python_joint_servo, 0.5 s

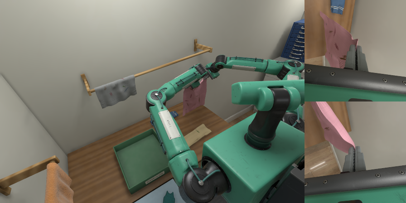R joints 118 61 -107 103 80 -67 -45, 683 -365 1113, 59 1 -80, 80 -1 59, 2. L joints 107 -6 -92 73 72 -85 -10, 666 -173 1116, 59 0 -81, 81 0 59, 2. Torso joints 597. Base. Camera -105 431 1730, 74 -30 -60, -46 -88 -13
right.servo_j([2.053, 1.057, -1.867, 1.790, 1.394, -1.163, -0.787])
right.gripper.move(0.002)
left.servo_j([1.867, -0.105, -1.604, 1.272, 1.253, -1.476, -0.172])
left.gripper.move(0.002)
torso.move(0.597)
base.move(0.000, 0.000, 0.000)

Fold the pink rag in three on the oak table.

right.servo_j([2.013, 1.020, -1.861, 1.728, 1.378, -1.119, -0.801])
right.gripper.move(0.003)
left.servo_j([1.833, -0.118, -1.621, 1.190, 1.214, -1.423, -0.223])
left.gripper.move(0.003)
